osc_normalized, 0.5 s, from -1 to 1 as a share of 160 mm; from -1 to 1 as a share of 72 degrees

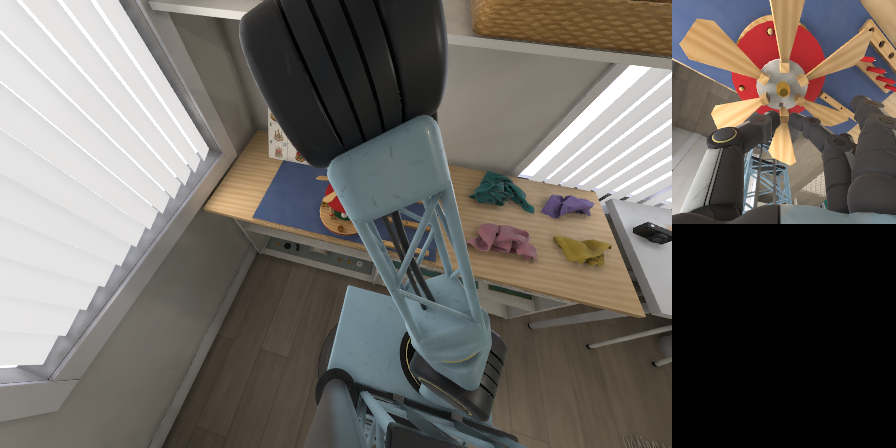R 555 313 265, 0 -10 -99, 51 -85 9, 7, tips 0 -16 176, 30 96 176, 0 14 178, -30 94 176. Base. Camera 5 222 899, 49 13 -86, 26 -96 0

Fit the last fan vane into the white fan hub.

[0.000, 0.000, -0.032, -0.004, 0.002, -0.003, 1.00, 0.000, 0.000, 0.000, 0.000, 0.000, 0.000, 0.000, 0.000, 0.000, 0.000, 0.000, 0.000, 0.000, 0.000, 0.000]
